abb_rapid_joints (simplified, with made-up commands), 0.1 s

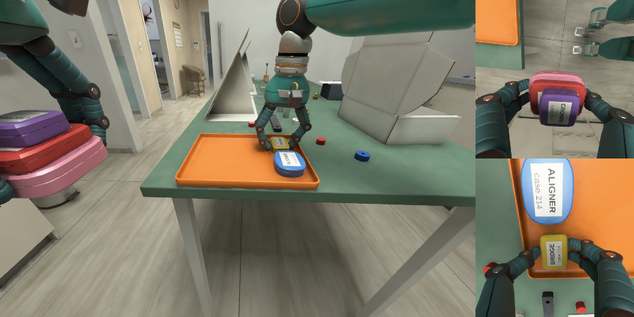R joints 82 33 -64 67 77 -88 -41, 563 -99 21, 1 1 -100, 0 100 1, 40, tips 0 -29 145, 12 27 146, -12 27 147. L joints 74 64 -52 131 92 -99 82, 337 175 121, -1 0 -100, -100 0 1, 73, tips 0 47 145, 12 -43 147, -12 -43 147. Torso joints 476. Base. Head 0 32. Camera 198 0 201, 85 0 -52, 0 -100 0
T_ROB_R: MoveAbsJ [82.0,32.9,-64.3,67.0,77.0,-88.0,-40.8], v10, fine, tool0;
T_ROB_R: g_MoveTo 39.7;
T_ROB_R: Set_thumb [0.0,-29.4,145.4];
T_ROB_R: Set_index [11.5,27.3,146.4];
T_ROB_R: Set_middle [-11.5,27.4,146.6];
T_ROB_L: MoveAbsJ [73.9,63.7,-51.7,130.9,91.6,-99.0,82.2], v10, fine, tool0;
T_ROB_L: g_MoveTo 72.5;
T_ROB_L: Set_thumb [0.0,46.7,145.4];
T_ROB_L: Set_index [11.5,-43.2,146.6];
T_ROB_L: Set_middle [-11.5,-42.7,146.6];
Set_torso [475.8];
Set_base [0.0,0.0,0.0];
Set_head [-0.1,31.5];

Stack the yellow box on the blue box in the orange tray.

T_ROB_R: MoveAbsJ [82.0,32.9,-64.3,67.0,77.1,-87.9,-40.9], v10, fine, tool0;
T_ROB_R: g_MoveTo 21.7;
T_ROB_R: Set_thumb [0.0,-26.0,145.2];
T_ROB_R: Set_index [11.5,23.0,146.4];
T_ROB_R: Set_middle [-11.5,23.1,146.6];
T_ROB_L: MoveAbsJ [74.0,63.7,-51.6,130.9,91.7,-99.0,82.2], v10, fine, tool0;
T_ROB_L: g_MoveTo 57.7;
T_ROB_L: Set_thumb [0.0,34.8,144.5];
T_ROB_L: Set_index [11.5,-33.8,145.8];
T_ROB_L: Set_middle [-11.5,-33.3,145.7];
Set_head [0.0,31.5];
